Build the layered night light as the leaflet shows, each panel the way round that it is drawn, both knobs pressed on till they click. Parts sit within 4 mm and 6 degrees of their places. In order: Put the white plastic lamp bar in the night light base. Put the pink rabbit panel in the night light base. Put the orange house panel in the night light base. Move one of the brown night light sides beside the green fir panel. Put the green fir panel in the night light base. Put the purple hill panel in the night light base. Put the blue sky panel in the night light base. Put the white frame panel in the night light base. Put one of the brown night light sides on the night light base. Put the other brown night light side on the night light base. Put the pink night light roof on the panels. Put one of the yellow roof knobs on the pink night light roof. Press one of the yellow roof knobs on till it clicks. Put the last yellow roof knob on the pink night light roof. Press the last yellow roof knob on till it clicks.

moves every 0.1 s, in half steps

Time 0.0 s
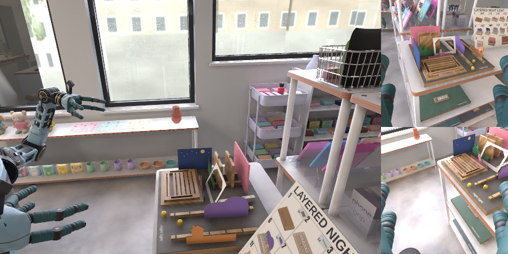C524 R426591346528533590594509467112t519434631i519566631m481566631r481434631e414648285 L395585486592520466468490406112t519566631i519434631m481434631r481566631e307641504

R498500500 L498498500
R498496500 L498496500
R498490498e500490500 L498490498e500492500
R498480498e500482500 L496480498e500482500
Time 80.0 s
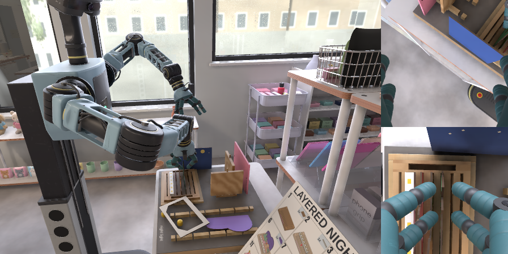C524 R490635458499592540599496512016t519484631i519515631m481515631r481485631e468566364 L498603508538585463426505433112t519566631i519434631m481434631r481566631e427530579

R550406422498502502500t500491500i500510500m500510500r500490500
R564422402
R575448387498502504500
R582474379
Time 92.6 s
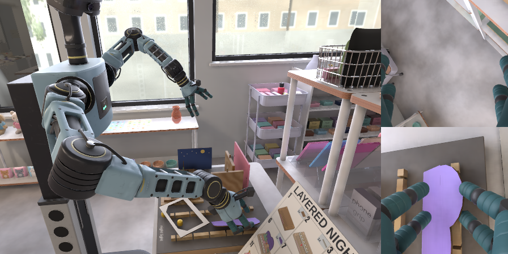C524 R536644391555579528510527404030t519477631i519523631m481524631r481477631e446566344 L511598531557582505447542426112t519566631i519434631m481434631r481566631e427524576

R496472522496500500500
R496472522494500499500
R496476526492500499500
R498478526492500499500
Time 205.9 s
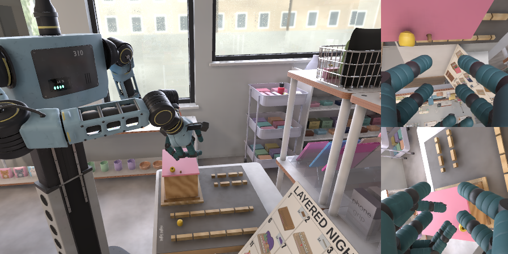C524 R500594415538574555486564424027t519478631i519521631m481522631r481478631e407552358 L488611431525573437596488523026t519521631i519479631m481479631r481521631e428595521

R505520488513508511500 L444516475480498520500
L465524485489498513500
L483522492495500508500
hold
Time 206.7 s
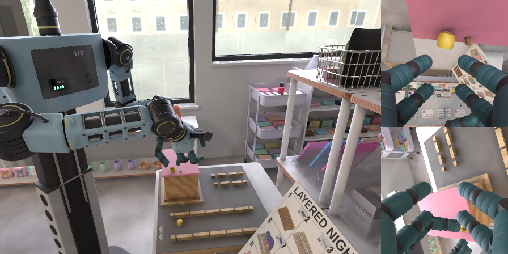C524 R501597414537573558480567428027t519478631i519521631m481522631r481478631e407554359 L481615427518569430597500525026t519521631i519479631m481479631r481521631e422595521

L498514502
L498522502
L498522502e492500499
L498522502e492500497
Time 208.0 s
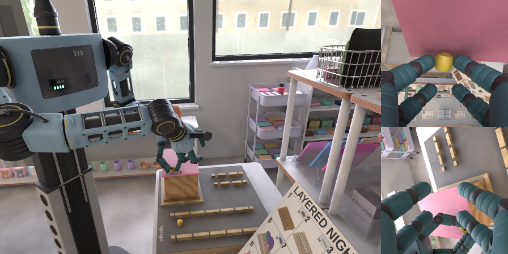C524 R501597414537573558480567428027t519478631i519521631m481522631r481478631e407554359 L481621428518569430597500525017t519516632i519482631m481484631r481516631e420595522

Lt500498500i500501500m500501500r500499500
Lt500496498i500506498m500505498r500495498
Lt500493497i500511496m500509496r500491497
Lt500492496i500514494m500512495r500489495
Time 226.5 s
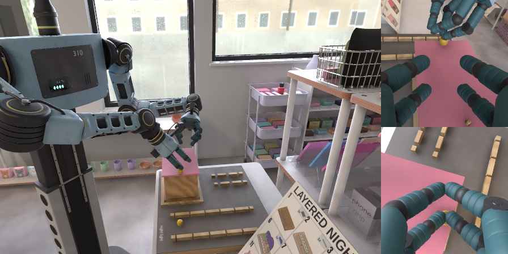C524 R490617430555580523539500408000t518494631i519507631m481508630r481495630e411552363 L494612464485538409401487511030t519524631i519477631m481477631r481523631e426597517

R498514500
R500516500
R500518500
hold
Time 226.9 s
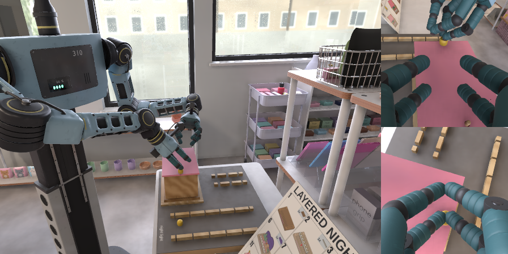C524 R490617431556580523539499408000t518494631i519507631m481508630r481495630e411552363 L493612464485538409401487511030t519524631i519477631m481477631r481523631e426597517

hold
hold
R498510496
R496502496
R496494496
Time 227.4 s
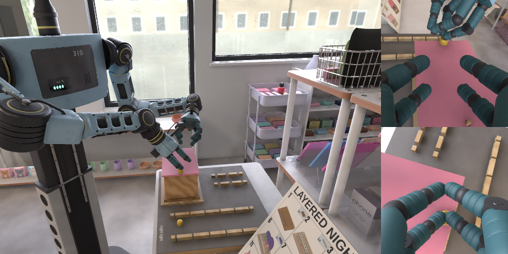C524 R490617431555580523539499408000t518494631i519507631m481508630r481495630e411552363 L494612464485538409401487511030t519524631i519477631m481477631r481523631e426597517

R496488496i500497498m500496499
R496486498t500497499i500502499m500500499r500499499
Rt500487500i500511500m500508500r500490500
Rt500482501i500517501m500513501r500484501
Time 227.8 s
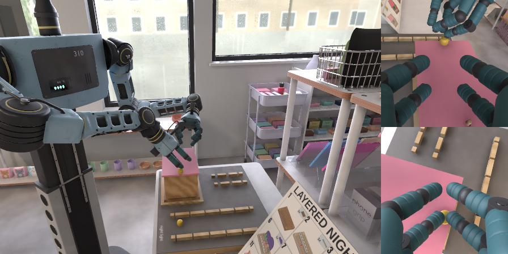C524 R490616430555580523539500408010t518487631i519512630m481511630r481490630e411551362 L494612464485538409401487511030t519524631i519477631m481477631r481523631e425597517

R496498500t500485501m500513501
Rt500493500i500508500
Rm500504500r500496500
Rt500501500
Rt500501500i500499500
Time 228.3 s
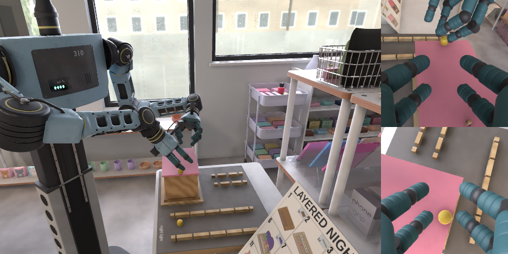C524 R490616430555580523539500408030t518477631i519523631m481522631r481478631e411551362 L494612464485538409401487511030t519524631i519477631m481477631r481523631e425597517

hold
hold
R496510500t500501500
R496520498i500499500
R496526498t500501500
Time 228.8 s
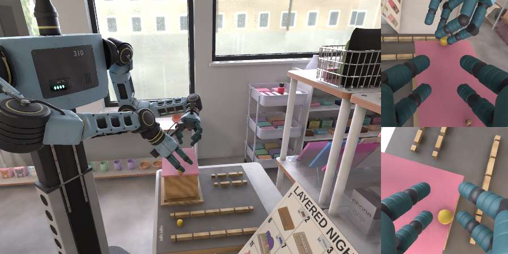C524 R490618430555580523539500408028t518478631i519522631m481522631r481478631e411552362 L494612464485538409401487511030t519524631i519477631m481477631r481523631e425597517

R498526498
R498518500
hold
hold
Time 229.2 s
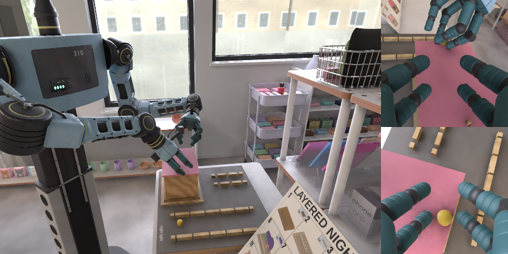C524 R490620430555580523539500408027t518478631i519522631m481522631r481478631e410554363 L494612464485538409401487511030t519524631i519477631m481477631r481523631e425597517

hold
Rt500505500i500495500m500495500r500506500
hold
Rt500505500m500495500r500506500
Rt500502500i500499500m500498500r500502500
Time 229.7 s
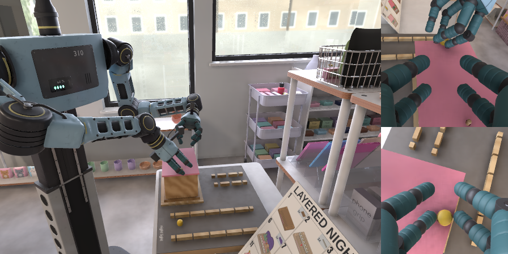C524 R490621430555580523539500408018t518483631i519518631m481518631r481483631e410554363 L494612464485538409401487511030t519524631i519477631m481477631r481523631e425597517

Rt500507498i500490497m500490497r500510496
Rt500512495i500482493m500481492r500519492
Rt500513494i500479491m500478490r500522490
R496494500t500496502i500505503m500499501r500500501
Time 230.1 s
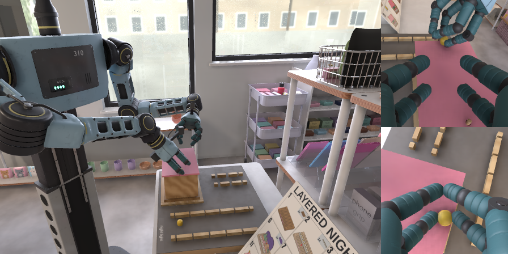C524 R490621430555580523539500408000t518493628i519505627m481515631r481486631e410554363 L494612464485538409401487511030t519524631i519477631m481477631r481523631e425597517

R496492500
R496492500
hold
Ri500502500m500498499r500502499
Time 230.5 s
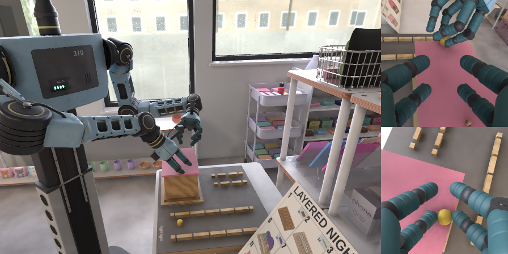C524 R490620430555580523539500408012t518486631i519514631m481516632r481484632e410553363 L494612464485538409401487511030t519524631i519477631m481477631r481523631e425597517

Rm500498499
hold
Rm500498499r500502499
Rt500493500i500507500m500505499r500495499
Rm500506499r500493499
Rm500506499
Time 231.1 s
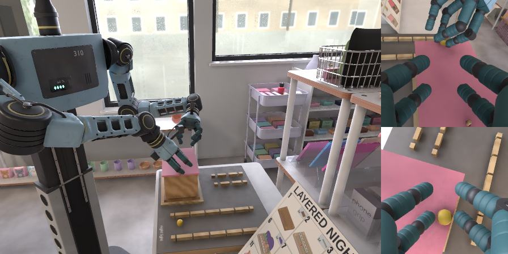C524 R490620430555580523539500408024t518480631i519520631m481520631r481480631e410553363 L494612464485538409401487511030t519524631i519477631m481477631r481523631e425597517

Rm500503500r500497500
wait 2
R498492500
R496480500
R494468499
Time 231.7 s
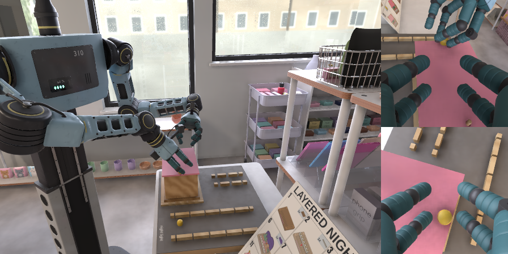C524 R490619430555580523539500408027t518479631i519521631m481522631r481478631e410553363 L494612464485538409401487511030t519524631i519477631m481477631r481523631e425597517

R490460501502498498500
R475460506505496492500
R453464512509492485500
R432470520514488477500 L496492498
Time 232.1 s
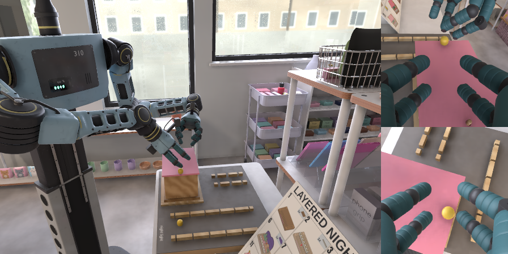C524 R487612431558578526541500409027t518479631i519521631m481522631r481478631e408551359 L494612464485538409401487511030t519524631i519477631m481477631r481523631e425597517

R413476526519484472500 L496480496500500498500e503498508
R411482528521484470500 L495470489502500496500e506494519
R417488526519486472500 L494468481504502496500e508492525
R427488529519486474500e409582483 L494468475507504495500e510492519
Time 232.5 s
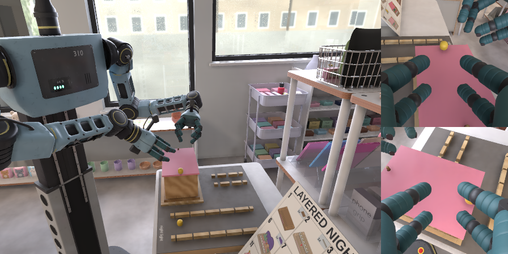C524 R474609435566564538548502412027t518479631i519521631m481522631r481478631e397558352 L493608462485539409401488511030t519524631i519477631m481477631r481523631e426596519

R433490528516488475500e366636515 L493472467509504495500
R435494524514488477500e326668554 L493476451513506491500
R432500514512490475500e312654578 L490480435517508490500
R429506509513492473500e322612579 L488486418521510486500
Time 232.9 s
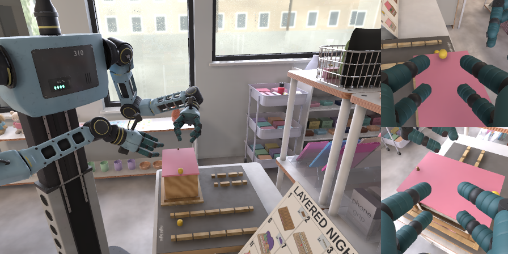C524 R464607441570552549555503417027t518479631i519521631m481522631r481478631e374581357 L493604455484546413401491514030t519524631i519477631m481477631r481523631e428596520

R422508513515492469500e337568569 L486496398528514485500
R422508519515492469500e360534551 L485510380532518481500
R432510518513492473500e390514536 L487524368536520481500
R448510515510494479500e423504525 L485536364536520479500
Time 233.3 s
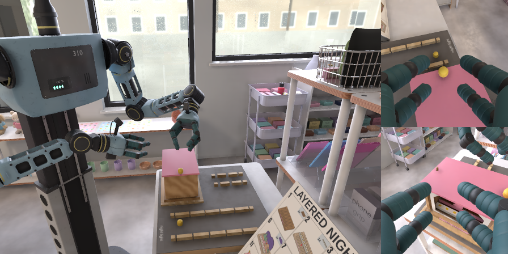C524 R453607443574538555559501419027t518479631i519521631m481522631r481478631e350589366 L491605440481559422402496521030t519524631i519477631m481477631r481523631e438596515

R469508509e456500514 L485550366536522481500
Re481500506 L484560370534522481500
L486572378532522483500
L487584386530520485500
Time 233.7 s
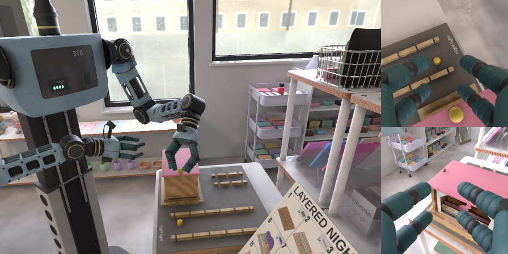C524 R448608444576531558561499421027t518479631i519521631m481522631r481478631e345589368 L488616415479577440406501534030t519524631i519477631m481477631r481523631e449595501

L488598398527518487500
L488608412523516488500
L488612433519512490500
L490606453513508493500
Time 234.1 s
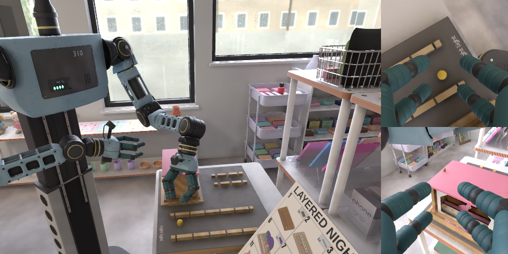C524 R448609444576530558561499421027t518479631i519521631m481522631r481478631e344589368 L486633400478586454410500544030t519524631i519477631m481477631r481523631e454593487

L495588473
L497564490502502496500
L498538498
L498518502
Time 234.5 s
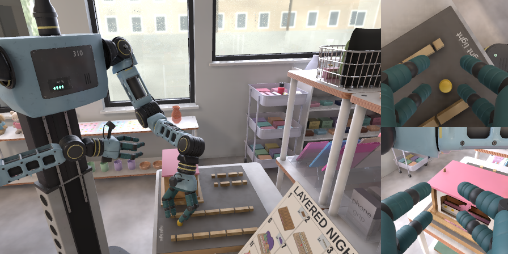C524 R448608444576530558561499421027t518479631i519521631m481522631r481478631e344589368 L486645396479588457411501546030t519524631i519477631m481477631r481523631e454592483

L498506502500500500500
hold
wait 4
R500500504
hold
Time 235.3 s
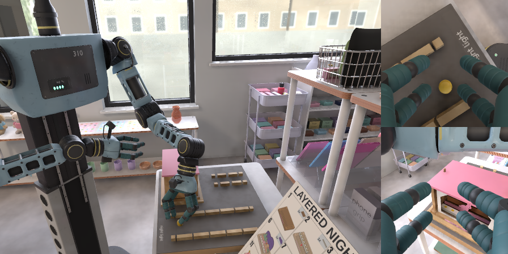C524 R448609444576530558561499421027t518479631i519521631m481522631r481478631e344589368 L486646396479588457411501546030t519524631i519477631m481477631r481523631e454592483

hold
hold
L498506502
L498514502
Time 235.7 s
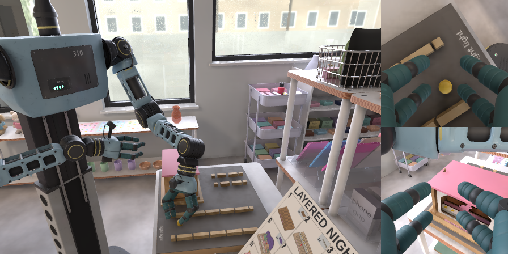C524 R448609445576530558561499421027t518479631i519521631m481522631r481478631e345590368 L486647396479588457411501546030t519524631i519477631m481477631r481523631e454592483

L498522502
L498524504
L498524502
L498522504502500500500
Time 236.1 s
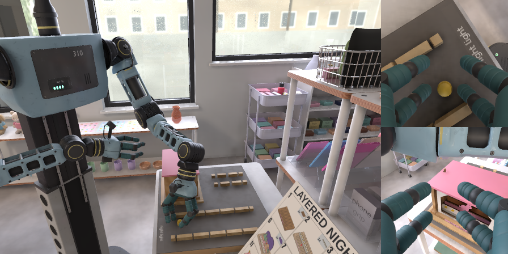C524 R448609445576530558561499421027t518479631i519521631m481522631r481478631e345590368 L486651397479588458411501546030t519524631i519477631m481477631r481523631e453592482

L498516502
L498508502
hold
Lt500494500i500505501m500505500r500495500
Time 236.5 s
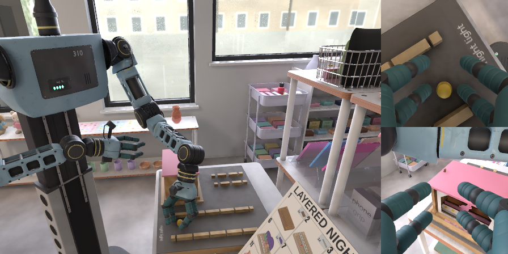C524 R448609445576530558561499421027t518479631i519521631m481522631r481478631e345590368 L486653397479588458411500546030t519523631i519477631m481477631r481523631e453591481

Lt500489500i500510501
Lt500495500m500505500r500495500
Lt500495500i500506500m500506500r500494500
Lm500505500r500494500
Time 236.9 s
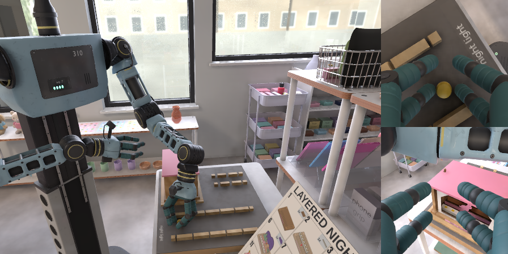C524 R448609445576530558561499421027t518479631i519521631m481522631r481478631e345590368 L486652397479588458411500546014t519516631i519486631m481482631r481520632e453591481

Lm500505500r500494500
Lt500498500i500504499m500503499r500495499
Lt500495498i500510497m500508497r500490496
L500500500t500499500i500500499m500502500r500493499
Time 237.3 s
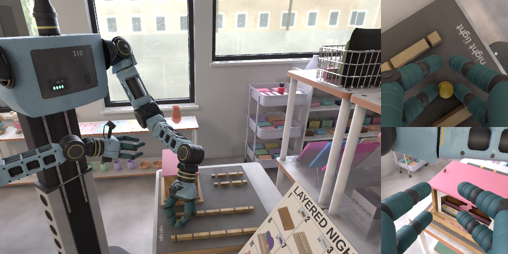C524 R448609445576530558561499421027t518479631i519521631m481522631r481478631e345590368 L485652397479588458411500546006t519512631i519490631m481486631r481518632e454591481

L500494500t500501500i500497500
L500488502i500495501r500493499
L498484502m500503499r500493498
L498482502m500504499r500493498
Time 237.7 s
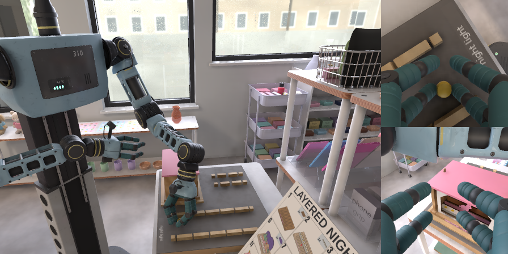C524 R449609444576530558561499421027t518479631i519521631m481522631r481478631e345590368 L486651397479588458411500546009t519513631i519487631m481484632r481515632e453591482

L498486502m500505499r500493498
Lm500506498
Lm500507498r500493498
Lm500508497r500493497
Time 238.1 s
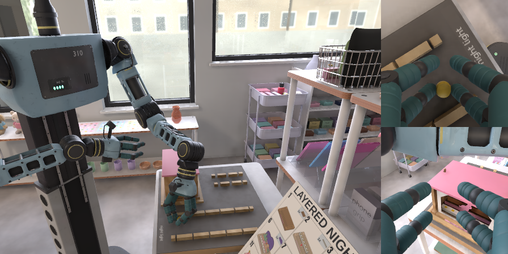C524 R449609444576530558561499421027t518479631i519521631m481522631r481478631e345590368 L486650397479588458411500546010t519513631i519487631m481484632r481515632e454592482

Lr500492497
Lm500509497
L498492502m500509497
L498480502
L498462504m500510496r500491496
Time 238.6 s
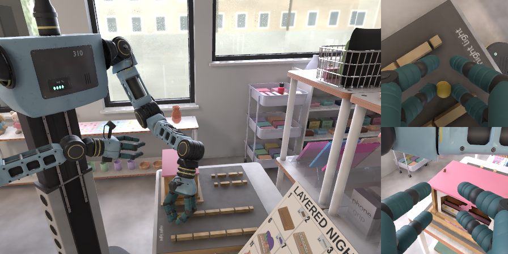C524 R448609445576530558561499421027t518479631i519521631m481522631r481478631e345590368 L486649397479588458411500546010t519513631i519487631m481484632r481515632e454592482

L498444504
L497422514m500511496
L497398528m500511496r500490496
L495382550
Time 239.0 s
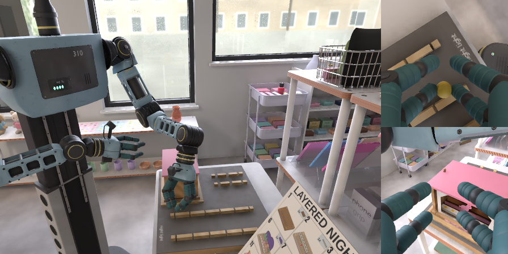C524 R448609444576530558561499421027t518479631i519521631m481522631r481478631e345590368 L485634399479588458411501545010t519513631i519487631m481485632r481515631e454592485

L495378572m500512495r500489496
L493388596
L493402616
L491422632m500513496r500488496
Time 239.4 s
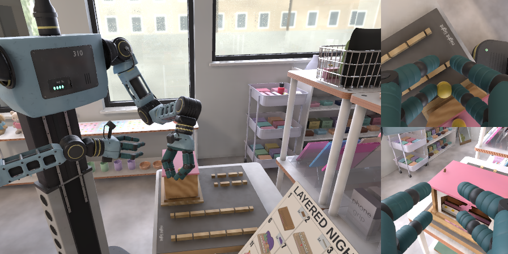C524 R448609445576530558561499421027t518479631i519521631m481522631r481478631e345589368 L485616415480588457411501545010t519513631i519487631m481485631r481515631e455593496

L490440644e506484625
L488456649m500513495e506470647
L487470653m500513495r500487495e490464650
L487486655m500514495r500486495
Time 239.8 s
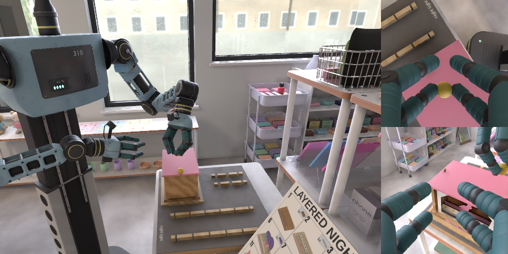C524 R449609445576530558561499421027t518479631i519521631m481522631r481478631e345589368 L484609439480588457411501545010t519513631i519487631m481486632r481515632e454590518

L487502655
L488516648500502500500
L489532632m500514494r500485494
L492542604502502500500
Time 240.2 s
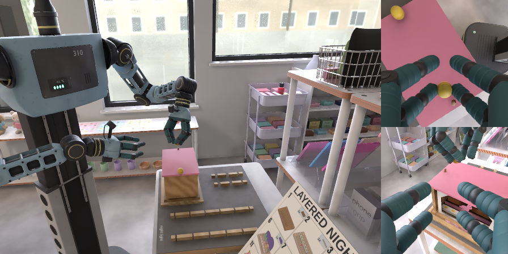C524 R449609445576530558561499421027t518479631i519521631m481522631r481478631e345589368 L482611460480588457411502545010t519513631i519487631m481486632r481515632e442585537

L493548568m500515494r500484494
L496542538
Lr500483494
Lr500483493
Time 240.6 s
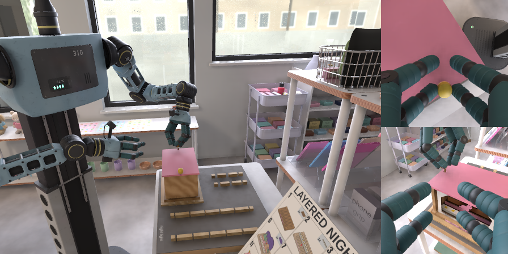C524 R449609445576530558561499421027t518479631i519521631m481522631r481478631e345589368 L482618469479588457411501546010t519513631i519487631m481486632r481515632e436583541

hold
Lm500516493r500482492
hold
hold
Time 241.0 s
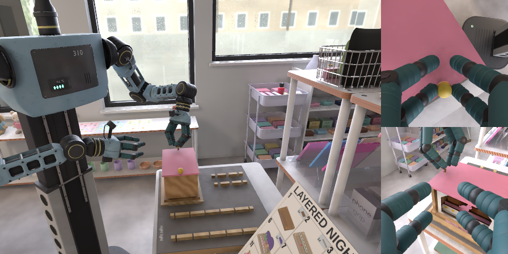C524 R449609445576530558561499421027t518479631i519521631m481522631r481478631e345589368 L482618469479588458411501546010t519513631i519487631m481486632r481515632e436583542

L498500500r500482492
L498500498502500504500r500481492
L502502496503500510500m500517493
L503504494503500512500
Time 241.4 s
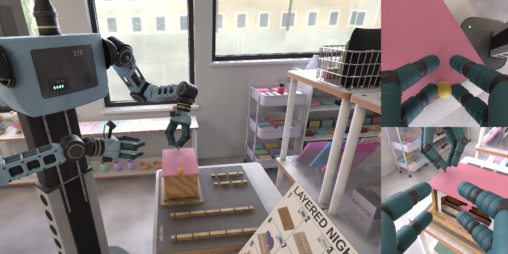C524 R449609445576530558561499421027t518479631i519521631m481522631r481478631e345589368 L482619469476588459411498546010t519513631i519487631m481485632r481515632e437583541

L503508494m500517492
L500510496502500504500m500518492r500480491
L498512500
L498510500
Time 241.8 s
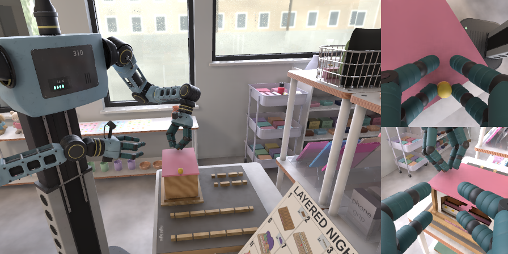C524 R449609445576531558561499421027t518479631i519521631m481522631r481478631e345589368 L483620468473587459411494546010t519513631i519487631m481486631r481515632e439583540

Lr500479491
L498502500m500519492
hold
Lm500519491r500479490
Lr500478490
Lt500507500i500493500m500513492r500485491
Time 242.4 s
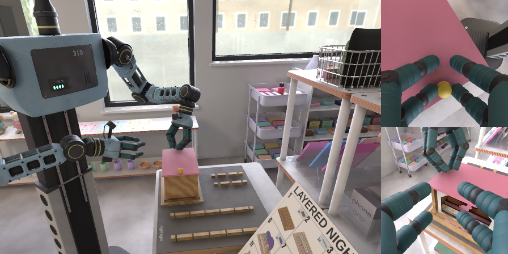C524 R449609445576530558561499421027t518479631i519521631m481522631r481478631e345589368 L483621468474588460411495546010t519513631i519487631m481486631r481515632e439583540

Lt500508500i500492500m500510493r500487492
Lm500509493r500489492
Lm500509494r500490494
Lm500508495r500492495
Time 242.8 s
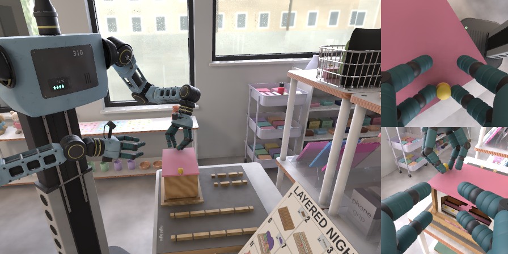C524 R449609445576530558561499421027t518479631i519521631m481522631r481478631e345589368 L483621469474588460411494546025t519521631i519480631m481484629r481514629e439583540

L498488500m500507497r500493496
L498478500m500507498r500494497
L496470500499500494500m500506499r500495498
L494470499497500488500m500505499r500496499
